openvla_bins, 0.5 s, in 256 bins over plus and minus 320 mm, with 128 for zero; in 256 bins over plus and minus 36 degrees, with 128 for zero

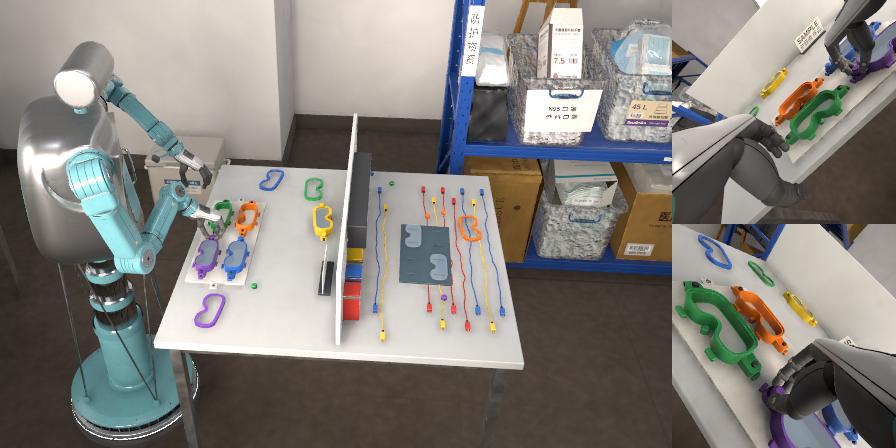R -422 37 2349, 0 79 61, 98 -11 15, 11, tips 15 32 124, 22 57 126, 4 59 126. L -511 -144 2504, -1 80 61, -100 -6 7, 52, tips 15 -13 124, 21 -80 125, 4 -81 125. Base. Camera 1483, 1 -80 -60

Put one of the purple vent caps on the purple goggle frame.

128 128 128 128 128 128 47 128 123 129 129 132 129 128 131 129 128 128 128 128 128 128 139 128 128 128 128 128 128 128 128 128 128 128 128
